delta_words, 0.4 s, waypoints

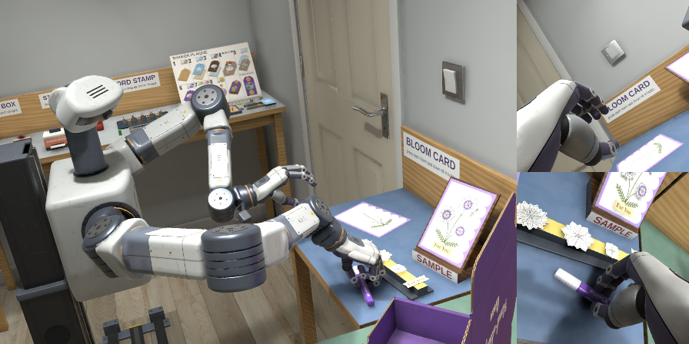R 139 740 1072, 0 100 0, 100 0 9, 10, tips 15 35 124, 23 60 125, 6 60 125, -10 40 63, -21 39 57. L 44 611 1311, 81 53 25, -51 85 -15, 40, tips 15 -20 124, 21 -74 125, 4 -74 125, -12 -75 122, -28 -77 109. Base. Camera 757, -5 38 92, 99 13 0

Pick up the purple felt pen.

R left 2 up 35 away 11 tipnear 1 ccw 1 tipleft 3 close 10t502517494i499492497m500491496r500500496l501500498 L right 4 near 10 open 1t500500500i500500500m500501500r500500500
